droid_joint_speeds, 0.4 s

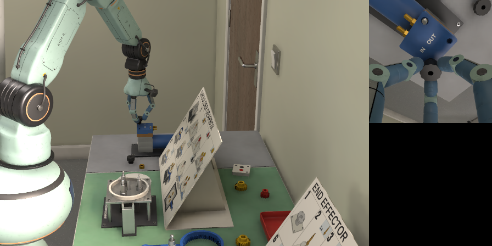R joints -31 27 111 -5 37 -135, 389 237 124, 0 0 -100, -98 18 0, 21, tips 0 -18 147, 16 9 146, -16 10 146. Torso joints 302. Base. Camera -162 -1460 878, 36 84 -40, 92 -39 0

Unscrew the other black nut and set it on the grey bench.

[0.00, -0.01, -0.02, 0.00, 0.04, -1.13, 0.96, 0.000, 0.000, 0.000, 0.000, 0.000, 0.000, 0.000, 0.000, 0.000, 0.000, 0.000, 0.000, 0.000]
